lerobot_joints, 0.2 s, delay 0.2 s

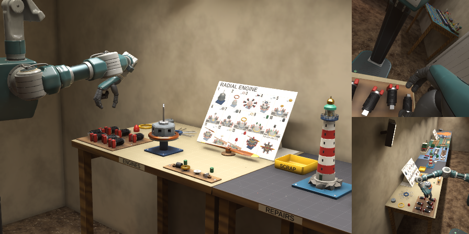R joints 98 -10 -102 46 -42 105 68, 482 153 965, -2 -7 -100, -99 15 1, 43, tips 15 18 124, 24 76 125, 6 76 125, -10 40 66, -21 39 60. Torso joints 639. Base. Camera -400 -2009 1433, 48 85 -22, 87 -50 0
{"j1.pos": 97.7, "j2.pos": -10.1, "j3.pos": -102.4, "j4.pos": 46.3, "j5.pos": -42.3, "j6.pos": 104.7, "j7.pos": 68.0, "grip.pos": 45, "thumb_x.pos": 15.1, "thumb_y.pos": 18.1, "thumb_z.pos": 123.9, "index_x.pos": 23.8, "index_y.pos": 76.0, "index_z.pos": 125.2, "middle_x.pos": 6.3, "middle_y.pos": 75.8, "middle_z.pos": 125.2, "ring_x.pos": -9.8, "ring_y.pos": 40.2, "ring_z.pos": 66.2, "little_x.pos": -21.4, "little_y.pos": 39.1, "little_z.pos": 59.8, "t1.pos": 638.7, "forward.pos": 0.0, "left.pos": 0.0, "turn_left.pos": 0.0}

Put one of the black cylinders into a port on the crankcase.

{"j1.pos": 94.5, "j2.pos": 0.8, "j3.pos": -95.1, "j4.pos": 65.5, "j5.pos": -47.3, "j6.pos": 79.8, "j7.pos": 102.9, "grip.pos": 45, "thumb_x.pos": 15.3, "thumb_y.pos": 17.4, "thumb_z.pos": 123.8, "index_x.pos": 23.8, "index_y.pos": 76.0, "index_z.pos": 125.1, "middle_x.pos": 6.2, "middle_y.pos": 75.6, "middle_z.pos": 125.7, "ring_x.pos": -9.8, "ring_y.pos": 40.2, "ring_z.pos": 66.3, "little_x.pos": -21.2, "little_y.pos": 39.1, "little_z.pos": 60.0, "t1.pos": 638.6, "forward.pos": -0.1, "left.pos": 0.0, "turn_left.pos": 0.0}
